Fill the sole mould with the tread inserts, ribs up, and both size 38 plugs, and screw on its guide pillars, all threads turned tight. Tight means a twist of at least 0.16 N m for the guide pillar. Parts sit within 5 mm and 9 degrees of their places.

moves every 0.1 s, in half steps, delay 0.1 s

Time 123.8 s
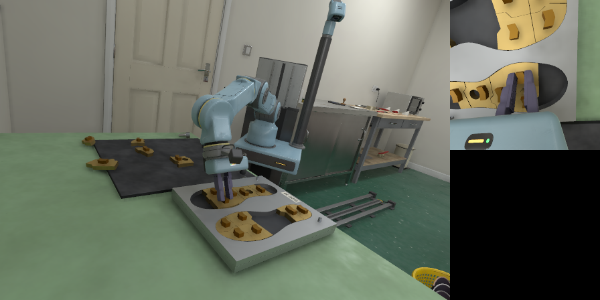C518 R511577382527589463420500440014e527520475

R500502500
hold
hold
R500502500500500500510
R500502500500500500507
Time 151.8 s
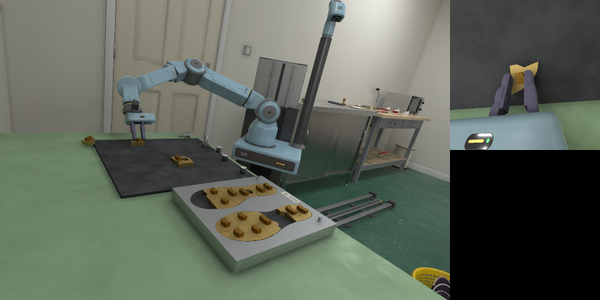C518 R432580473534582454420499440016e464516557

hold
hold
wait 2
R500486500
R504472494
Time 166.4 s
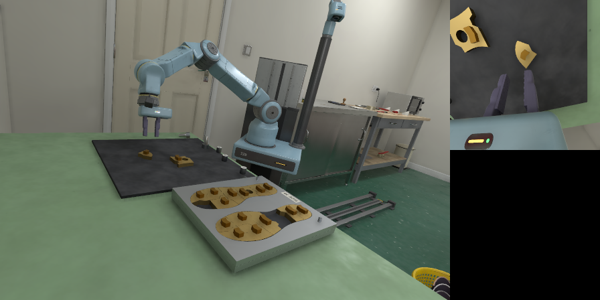C518 R446568454514595471415496447027e478497536

R510504488506444486500
R508504484500446486500
R507506478494446486500
R505510474488446486500
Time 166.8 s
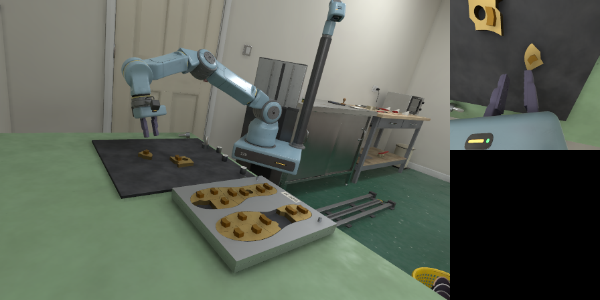C518 R447569452531594485444506418027e477507525

R503512474486452486500
R503514480488462490500
R502512484490474494500
R502506492
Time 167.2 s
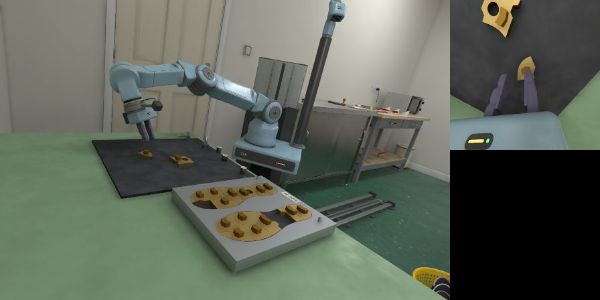C518 R448571446544589491476502403027e480522512

hold
hold
hold
hold
hold
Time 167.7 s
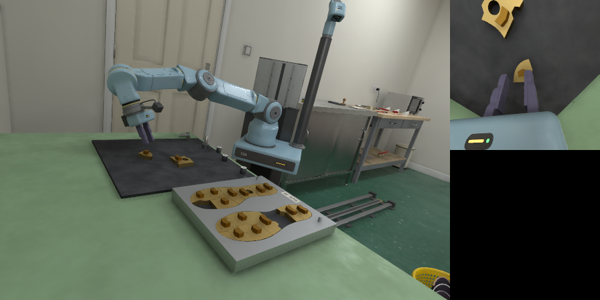C518 R448572445546589491481500402027e480525509

R498500500
hold
hold
hold
R498520500500504500500
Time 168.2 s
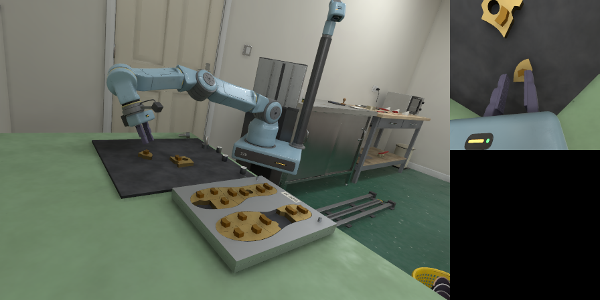C518 R448572445546589491481500402027e481525509

R496536498500508500500
R498536498
R500524498
R500516500
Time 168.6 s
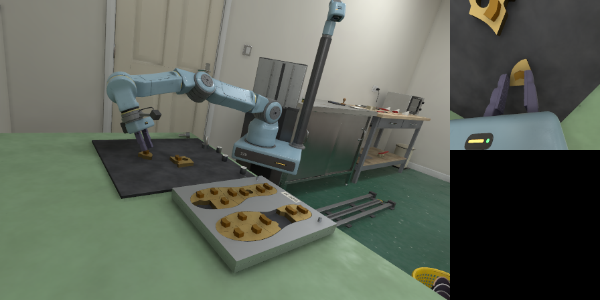C518 R448578445546588490478500402027e479527510

R500510502
hold
hold
hold
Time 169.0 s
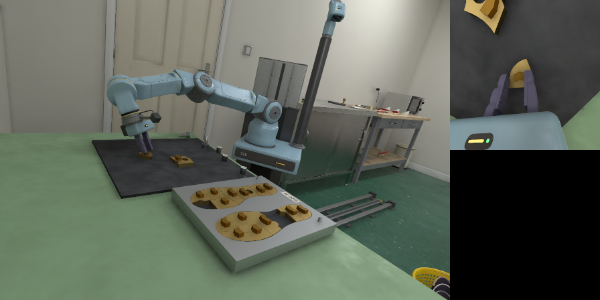C518 R448580445545589490478500403027e479527511

R500500500500500500473
hold
hold
hold
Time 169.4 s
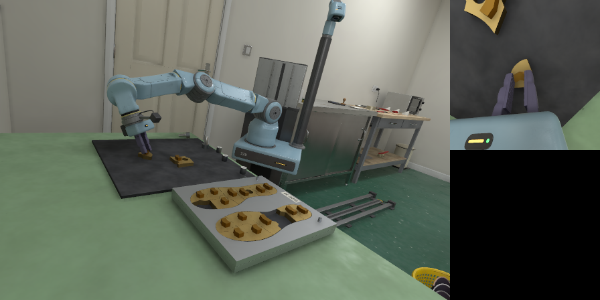C518 R448580445545589490478500403017e479527511

hold
hold
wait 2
R500476500
R502450502500498500500
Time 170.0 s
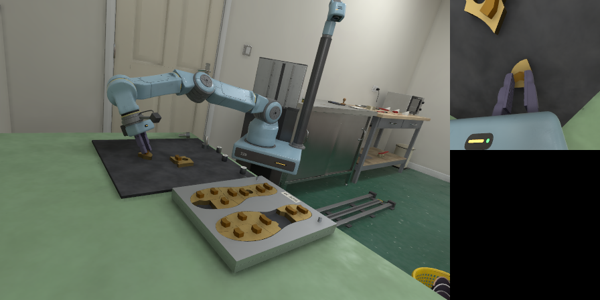C518 R448580445545588490478500403017e479527511

R518440506500482500500
R534448511500464500500e510466498
R546464515500450500500
R546480519500444500500
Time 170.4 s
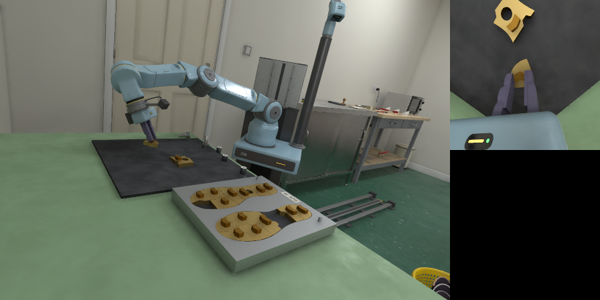C518 R453568447546589498496500400017e481521511

R542490517500442500500
R538492515500442500500
R532494515500442500500
R526494513500442500500
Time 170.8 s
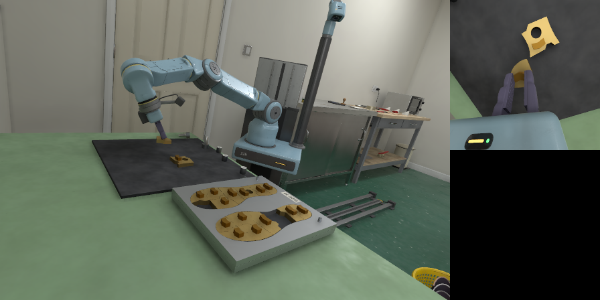C518 R461566451543589518539500408017e484514509

R522494511500442500500
R518494508500442500500
R514496504500442500500e520486485
R510498500500442502500e516490484
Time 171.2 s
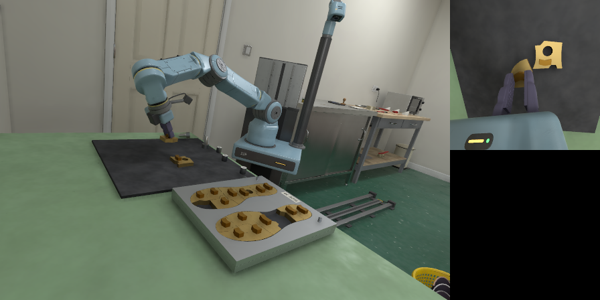C518 R466565453532588534574500433017e489509506

R508496494500442502500
R506496490500442500500
R504498486500442500500
R500500482500442500500
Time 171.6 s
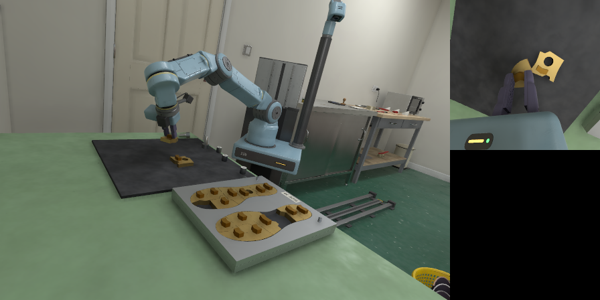C518 R467564451514588545596500471017e493507502

R499498476500442502500
R501498470500442502500
R501498466500442500500
R501500460500442500500
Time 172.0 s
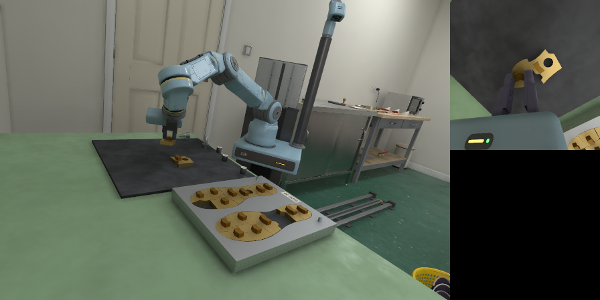C518 R467564447495588547600500510017e499506498

R501500456498442500500e516502484
R505500452498442500500e514504486
R507500446500442500500e518508484
R512500440500444502500e523508479
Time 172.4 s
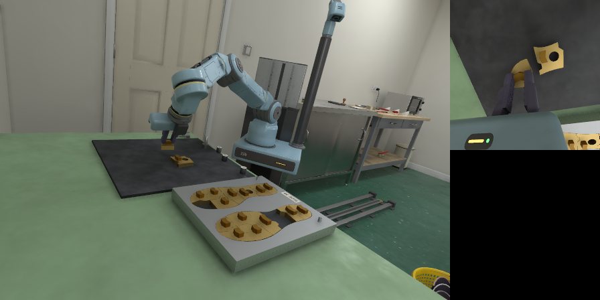C518 R468564436474588539583499556017e503506494

R514500438498444502500
R518502434498442500500
R522504431500442500500
R526504429500442500500
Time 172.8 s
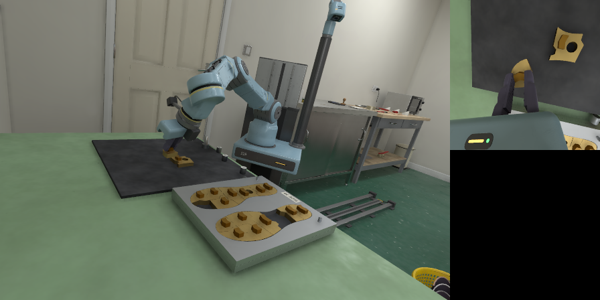C518 R471565422460588524551500586017e508508489

R530502427498442500500
R534504425498444500500
R542506421498442500500
R546506423500442500500
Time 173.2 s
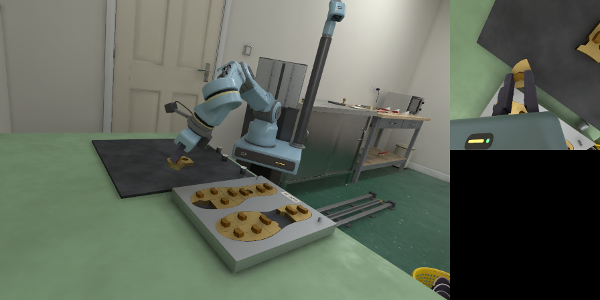C518 R478566406453588505510500600017e514512484

R552506423498442500500
R558510424498442500500e525530477
R562512426498442500500
R562516430500446500500
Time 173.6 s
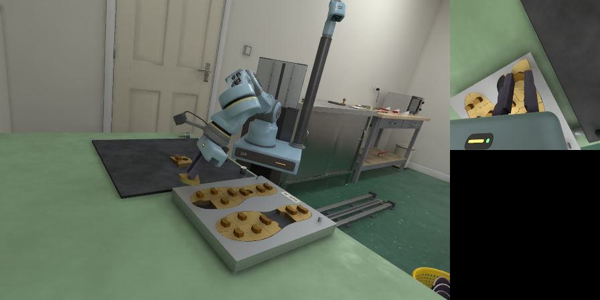C518 R490567389456588484466500594017e521517478

R547522451500462500500
R527528473498478500500
R508520490498490498500
hold
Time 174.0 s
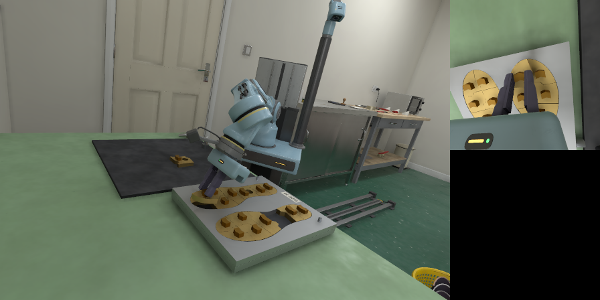C518 R499572380461588473443500582017e527524474

R500500500
hold
hold
hold
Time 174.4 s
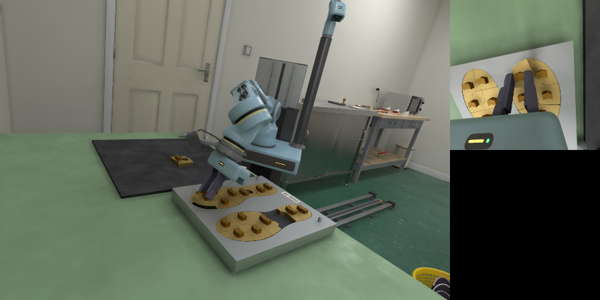C518 R499573379462588473443500582017e527525474

R502502500
R502506500500500502500
R500510500
R500510500
R500508500
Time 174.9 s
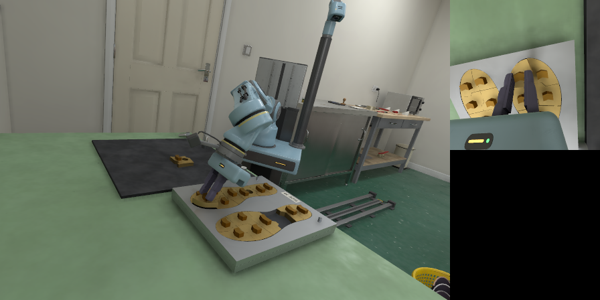C518 R499574379461588473443500582017e527525474

R500508500
R500512500
R500516500
R500514500
